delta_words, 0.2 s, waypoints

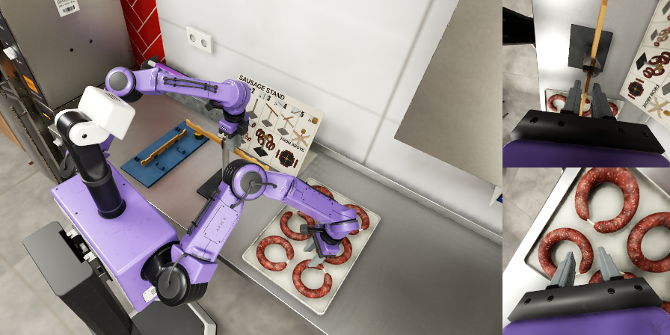R 232 1032 530, -30 95 -5, -18 0 98, 43. L -29 824 826, -1 100 0, 61 1 79, 22. Base. Camera 1104, 3 75 66, 100 -4 0

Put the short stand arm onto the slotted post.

L left 2 up 40 away 14 ccw 4 open 8 B500500500
